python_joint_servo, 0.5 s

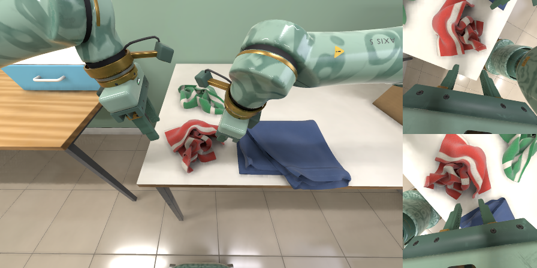R joints 127 30 -92 124 -124 100 -7, 491 -61 119, 33 10 -94, 90 -34 28, 39. L joints 122 41 -78 119 144 -111 38, 466 112 161, 3 -19 -98, -98 -18 0, 50. Torso joints 139. Base. Head 0 49. Camera 244 0 385, 66 0 -75, 0 -100 0
right.servo_j([2.216, 0.519, -1.598, 2.164, -2.168, 1.746, -0.115])
right.gripper.move(0.039)
left.servo_j([2.126, 0.710, -1.365, 2.070, 2.518, -1.946, 0.659])
left.gripper.move(0.050)
torso.move(0.139)
base.move(0.000, 0.000, 0.000)
head.move(0.000, 0.849)

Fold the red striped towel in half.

right.servo_j([2.228, 0.396, -1.778, 2.254, -2.531, 1.830, 0.226])
right.gripper.move(0.031)
head.move(0.002, 0.848)
